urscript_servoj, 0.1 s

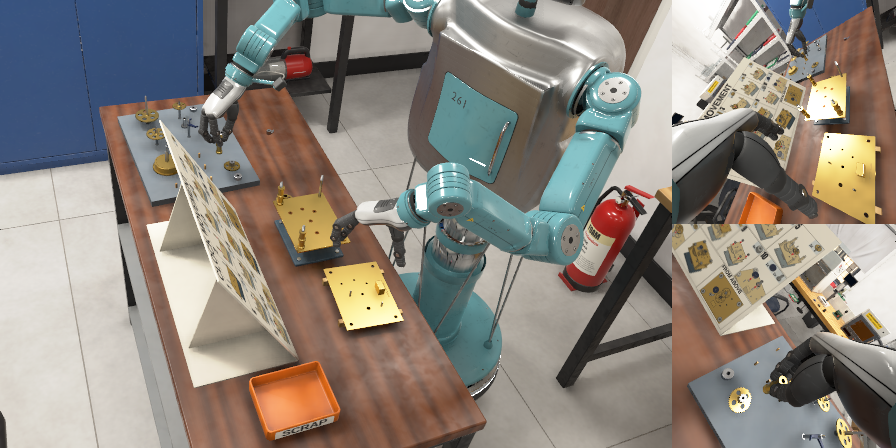R joints 51 70 -52 105 54 -58 36, 520 -385 946, 0 0 -100, 100 0 0, 5, tips 15 36 124, 25 53 126, 7 58 125. L joints 61 18 -27 84 62 -94 -29, 559 122 1032, 0 0 -100, -42 91 0, 96, tips 15 12 123, 21 -106 124, 4 -106 125. Torso joints 330. Base. Camera 1267 646 1892, -55 -48 -68, -73 67 12
servoj([0.8949, 1.2136, -0.8999, 1.8259, 0.9428, -1.0111, 0.6293]) # right
rq_move(242) # right
set_thumb([0.015, 0.036, 0.124]) # right
set_index([0.025, 0.053, 0.126]) # right
set_middle([0.007, 0.058, 0.125]) # right
servoj([1.0648, 0.3221, -0.4738, 1.4674, 1.0802, -1.6403, -0.5026]) # left
rq_move(0) # left
set_thumb([0.015, 0.012, 0.123]) # left
set_index([0.021, -0.106, 0.124]) # left
set_middle([0.004, -0.106, 0.125]) # left
set_torso([0.330])
set_base([0.000, 0.000, 0.0000])

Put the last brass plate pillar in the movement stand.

servoj([0.9094, 1.1776, -0.8938, 1.9856, 0.8629, -1.1496, 0.7814]) # right
rq_move(255) # right
set_thumb([0.016, 0.044, 0.122]) # right
set_index([0.023, 0.048, 0.124]) # right
set_middle([0.006, 0.054, 0.123]) # right
set_base([0.000, 0.000, -0.0002])
